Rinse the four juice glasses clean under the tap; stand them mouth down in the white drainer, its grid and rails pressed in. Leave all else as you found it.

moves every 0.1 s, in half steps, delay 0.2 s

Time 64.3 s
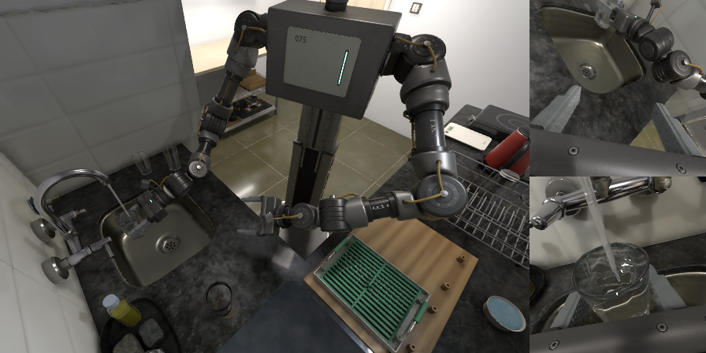C545 R388677358429529436433500574064e449645464 L484662363414541530509454588090e603610341

R512498506492500493500
R523498513482502483500
R541498524469502469500
R553496530458504459500e537524555
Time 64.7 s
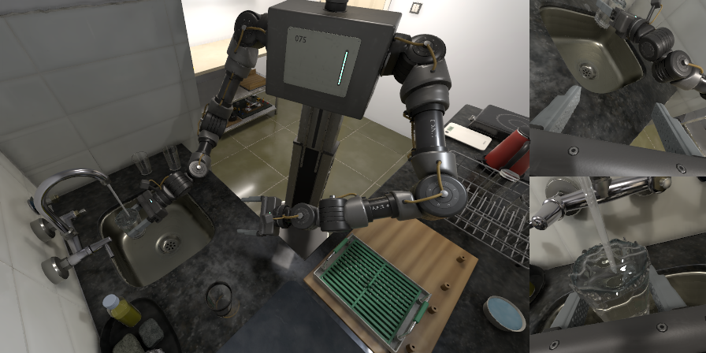C545 R389677359430529435433504574064e450646466 L484663363414541530509454588090e603610341

R549494528450506450500e543524550
R539496518446508443500
R523496507447510440500
R514498499448510439500
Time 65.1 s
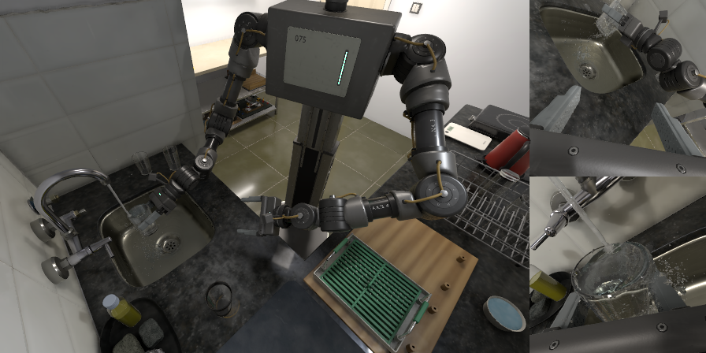C545 R397677363435529430440538571064e456650474 L484662363414541530509454588090e603610341

R510498497447510437500
R510498497448510439500
R510496500450512438500
R509496498449512436500
